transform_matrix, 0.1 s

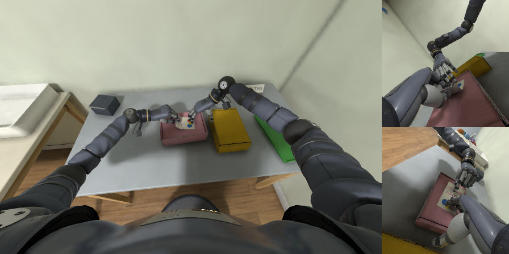R 536 -58 856, -10 -5 -99, -4 100 -5, 88, tips 15 -5 124, 21 99 125, 4 99 125, -13 99 122, -27 96 107. L 533 71 861, 15 -65 -74, -15 73 -67, 0, tips 17 -43 122, 20 -52 124, 6 -45 63, -10 -43 56, -22 -42 51. Base. Head 0 55. Camera 122 0 1391, 57 0 -82, 0 -100 0
right matrix: -0.994 -0.043 -0.096 0.536 -0.038 0.998 -0.052 -0.058 0.098 -0.048 -0.994 0.856; gripper: 0.088; thumb: 0.015 -0.005 0.124; index: 0.021 0.099 0.125; middle: 0.004 0.099 0.125; ring: -0.013 0.099 0.122; little: -0.027 0.096 0.107
left matrix: -0.977 -0.154 0.145 0.533 -0.212 0.727 -0.654 0.071 -0.005 -0.670 -0.743 0.861; gripper: 0.000; thumb: 0.017 -0.043 0.122; index: 0.020 -0.052 0.124; middle: 0.006 -0.045 0.063; ring: -0.010 -0.043 0.056; little: -0.022 -0.042 0.051
base: 0.000 0.000 0.000
head: 0.000 0.960

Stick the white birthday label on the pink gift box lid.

right matrix: -0.995 -0.041 -0.095 0.535 -0.036 0.998 -0.053 -0.054 0.097 -0.049 -0.994 0.845; middle: 0.004 0.098 0.125; little: -0.027 0.099 0.106
left matrix: -0.977 -0.154 0.146 0.533 -0.212 0.726 -0.654 0.071 -0.005 -0.670 -0.742 0.861; thumb: 0.016 -0.041 0.122; index: 0.018 -0.054 0.124; middle: 0.006 -0.044 0.063; ring: -0.010 -0.043 0.055; little: -0.021 -0.042 0.051
